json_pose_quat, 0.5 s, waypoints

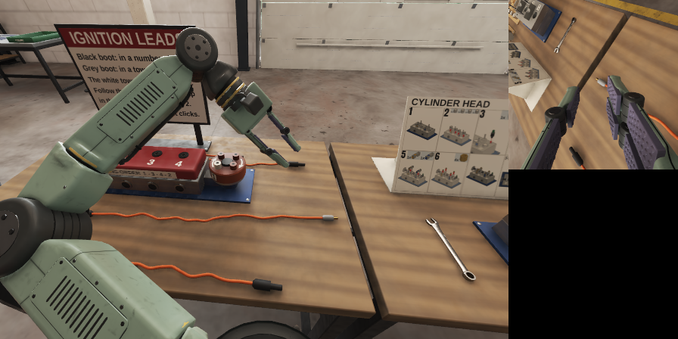R 606 -18 244, -11 -71 -69, -56 62 -54, 31. Base. Camera 240 9 502, 76 8 -65, 11 -99 0
{"arm": {"position": [0.606, -0.018, 0.244], "rotation": [0.165, 0.252, -0.885, 0.354], "gripper": 0.031}, "base": [0.000, 0.000, 0.000]}

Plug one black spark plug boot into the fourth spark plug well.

{"arm": {"position": [0.663, -0.023, 0.251], "rotation": [0.225, 0.403, -0.710, 0.532]}}
